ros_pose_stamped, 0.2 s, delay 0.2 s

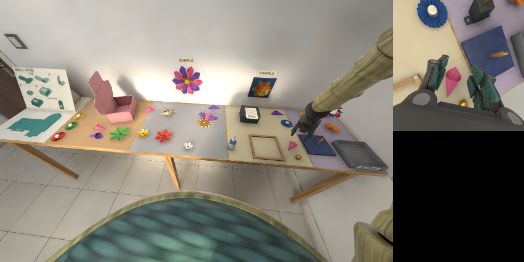R 764 -454 858, 24 -27 -93, -53 -84 10, 53. Base. Camera 127 19 1449, 65 16 -75, 25 -97 0
pose: {position: {x: 0.7641, y: -0.4540, z: 0.8585}, orientation: {x: 0.947, y: -0.264, z: 0.156, w: 0.097}}
gripper: {position: 0.0535}
base: {forward: 0.0000, left: 0.0000, turn_left: 0.000}

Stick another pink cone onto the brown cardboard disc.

pose: {position: {x: 0.7615, y: -0.4517, z: 0.8472}, orientation: {x: 0.947, y: -0.264, z: 0.156, w: 0.097}}
